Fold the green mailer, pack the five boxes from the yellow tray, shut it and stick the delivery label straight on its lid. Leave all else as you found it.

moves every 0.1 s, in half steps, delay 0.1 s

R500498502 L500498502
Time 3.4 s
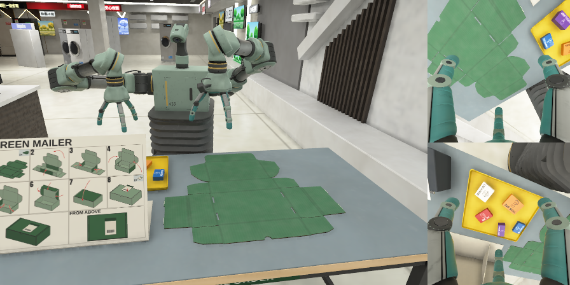C522 R411586510500600500600500497142t500418647i571541647m429541647e349549535 L507567469500600500400500503142t500582647i571459647m429459647e550521523

Lt500492503i496502502m504502502
Lt500463510i487506506m512507506
Lt500431507i467516510m532519510
Lt500409489i448526507m550530507
Lt500421476i458520504m540524504
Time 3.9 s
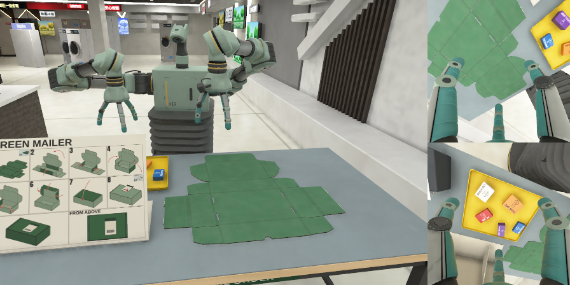C522 R411587510500600500600500497142t500418647i571541647m429541647e349549535 L507567469500600500400500503087t500532657i552468654m447470654e550521523

Lt500454479i475512500m524514500
hold
Lt500495496i493505498m507504498
Lt500503502i491507491m509505491
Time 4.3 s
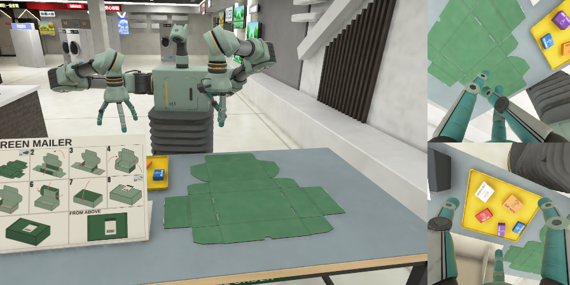C522 R411587510500600500600500497142t500418647i571541647m429541647e349549535 L507567469500600500400500503036t500471634i519484656m479489656e550521523

Lt500518510i493508474m508504474
Lt500524512i499505459m503501459
Lt500525511i508499463m494496463
Lt500520509
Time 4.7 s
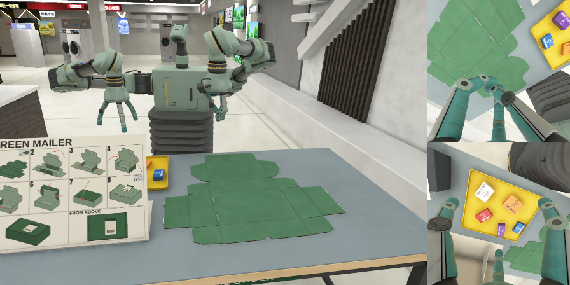C522 R411587510500600500600500497142t500418647i571541647m429541647e349549535 L507567469500600500400500503015t500481638i513495628m487495627e550521523

Lt500512505i501497490m498497491
Lt500504501i502498497m498498496
Lt500502500i501499498
Rt500508503i497498502m503498502
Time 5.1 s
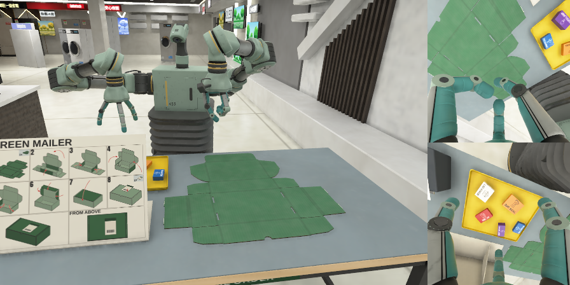C522 R411587510500600500600500497142t500418647i571541647m429541647e349549535 L507567469500600500400500503009t500499647i516491610m484491610e550521523

Rt500537510i482491507m517490507
Rt500569507i462482510m536479510
Rt500591489i451476507m547472507
Rt500578476i457479502m542475502
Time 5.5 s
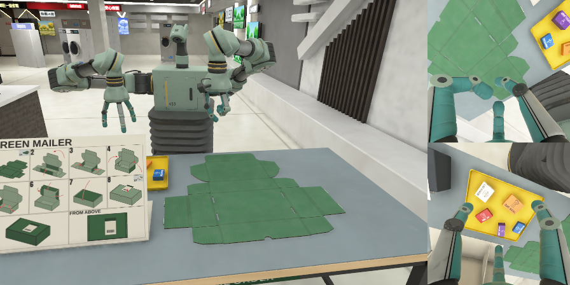C522 R411587510500600500600500497081t500468657i548530655m451528655e349549535 L507567469500600500400500503010t500500647i516491608m483490608e550521523

Rt500546478m526484499
Ri494497500m506496500
Rt500505496i498499499m502499499
Rt500495503i496496492m505498491
